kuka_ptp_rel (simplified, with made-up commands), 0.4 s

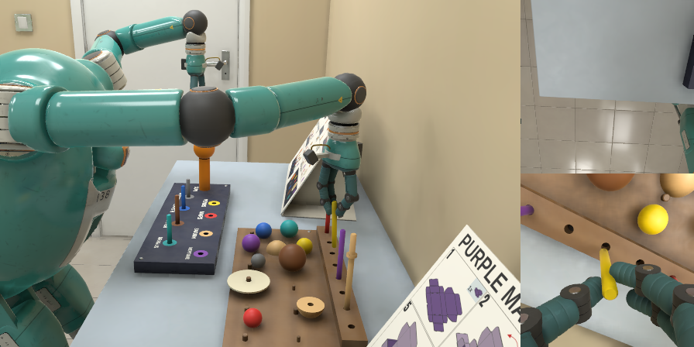R joints 111 36 -74 53 92 -93 -79, 639 -102 120, 0 0 -100, -49 87 0, 8, tips 0 -9 145, 12 10 147, -12 22 147. L joints 133 132 -93 126 -72 104 -67, 283 460 216, 0 0 -100, 0 -100 0, 126, tips 0 75 145, 12 -74 147, -12 -74 147. Torso joints 419. Base. Camera 482 -1042 508, 0 95 -32, 100 1 3

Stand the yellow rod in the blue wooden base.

R: PTP_REL {A1 2.00, A2 1.19, A3 -0.15, A4 17.36, A5 2.47, A6 -0.21, A7 20.13}
R: GRIP(0.0)
L: PTP_REL {A1 0.05, A2 0.02, A3 0.08, A4 -0.04, A5 0.04, A6 0.07, A7 -0.02}
